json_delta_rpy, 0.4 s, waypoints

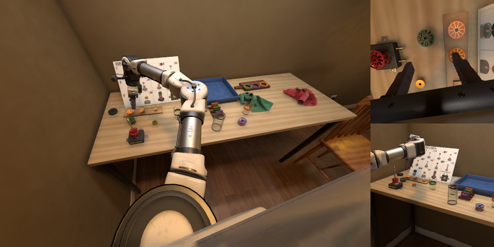R 868 94 138, -1 26 -97, 100 0 -1, 70. Camera 244 -24 598, 63 -20 -75, -30 -95 0

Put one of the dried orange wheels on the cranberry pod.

{"arm": {"position": {"x": 60.9, "y": -11.8, "z": -75.2}, "rotation": {"roll": -5.8, "pitch": -0.5, "yaw": -0.7}}}
